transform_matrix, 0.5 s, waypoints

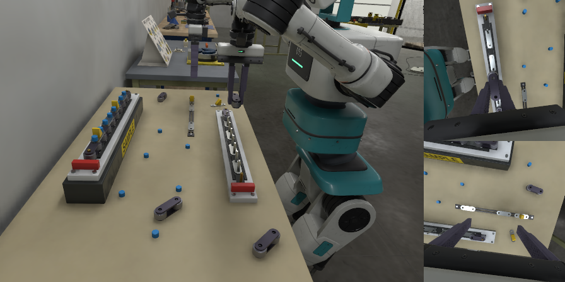R 449 -268 187, 0 0 -100, 0 -100 0, 128. L 321 0 167, 0 0 -100, 100 0 0, 22. Base. Camera 454 874 479, -7 -88 -46, -100 5 5
right matrix: 1.000 0.000 0.001 0.449 0.000 -1.000 0.001 -0.268 0.001 -0.001 -1.000 0.187; gripper: 0.128
left matrix: -0.003 1.000 0.005 0.321 1.000 0.003 0.001 0.000 0.001 0.005 -1.000 0.167; gripper: 0.022
base: 0.000 0.000 0.000

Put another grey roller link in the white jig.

left matrix: -0.003 1.000 0.005 0.321 1.000 0.003 -0.001 0.000 -0.001 0.005 -1.000 0.079; gripper: 0.010
